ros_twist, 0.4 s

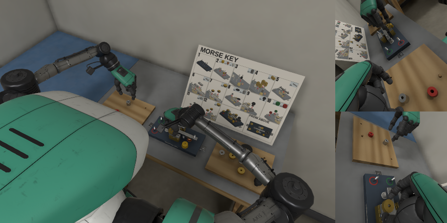R 460 8 76, 0 0 -100, 60 80 0, 16, tips 13 26 125, 17 69 126, 6 44 69, -10 41 62, -22 41 57. L 541 268 78, 0 0 -100, 3 100 0, 32, tips 15 -15 124, 15 -79 126, 6 -44 74, -10 -40 66, -21 -39 59. Base. Camera -45 -220 849, 58 28 -77, 44 -90 1

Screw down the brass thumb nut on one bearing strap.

right_twist: {linear: {x: 0.000, y: 0.000, z: 0.000}, angular: {x: 0.00, y: 0.00, z: 0.00}}
right_gripper: {position: 0.000}
right_thumb: {thumb_x: -0.019, thumb_y: 0.028, thumb_z: -0.002}
right_index: {index_x: 0.023, index_y: -0.027, index_z: -0.002}
right_middle: {middle_x: 0.000, middle_y: 0.000, middle_z: 0.000}
right_ring: {ring_x: 0.000, ring_y: 0.000, ring_z: 0.000}
right_little: {little_x: 0.000, little_y: 0.000, little_z: 0.000}
left_twist: {linear: {x: 0.000, y: 0.000, z: 0.000}, angular: {x: 0.00, y: 0.00, z: 0.00}}
left_gripper: {position: 0.032}
left_thumb: {thumb_x: 0.000, thumb_y: 0.000, thumb_z: 0.000}
left_index: {index_x: 0.000, index_y: 0.000, index_z: 0.000}
left_middle: {middle_x: 0.000, middle_y: 0.000, middle_z: 0.000}
left_ring: {ring_x: 0.000, ring_y: 0.000, ring_z: 0.000}
left_little: {little_x: 0.000, little_y: 0.000, little_z: 0.000}
cmd_vel: {linear: {x: 0.000, y: 0.000}, angular: {z: 0.000}}
